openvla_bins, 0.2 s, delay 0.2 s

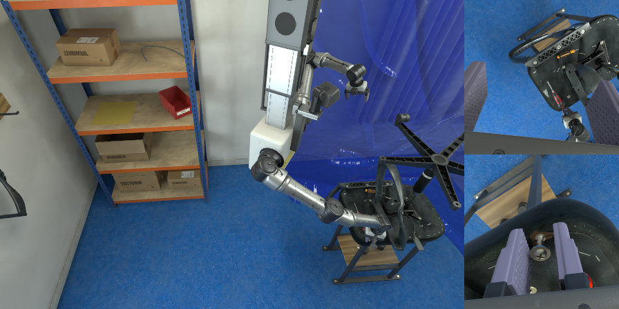R 774 474 1600, 1 70 72, -96 -20 21, 24. L 712 -326 1629, 34 61 72, 78 24 -58, 94. Base. Camera 1585, -1 -70 -72

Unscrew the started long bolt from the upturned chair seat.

127 128 128 129 178 179 36 128 128 128 128 128 128 255 128 128 128
